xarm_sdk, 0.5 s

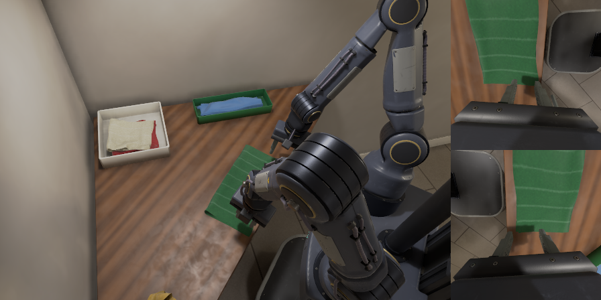R 357 -153 54, 13 5 -99, 98 12 14, 55. L 350 117 54, 14 -6 -99, -99 7 -14, 37. Base. Camera 225 520 889, 28 -55 -78, -87 -50 4
right.set_servo_cartesian([356.6, -153.2, 53.7, 172.2, -1.9, 97.3])
right.set_gripper_position(427)
left.set_servo_cartesian([349.8, 116.9, 54.3, -172.0, -2.6, -94.7])
left.set_gripper_position(282)
base.move(0.0, 0.0, 0.0)

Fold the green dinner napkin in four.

right.set_servo_cartesian([399.2, -147.7, 43.2, 179.7, -4.2, 89.6])
right.set_gripper_position(619)
left.set_servo_cartesian([399.8, 98.8, 43.1, -180.0, -6.0, -90.4])
left.set_gripper_position(639)
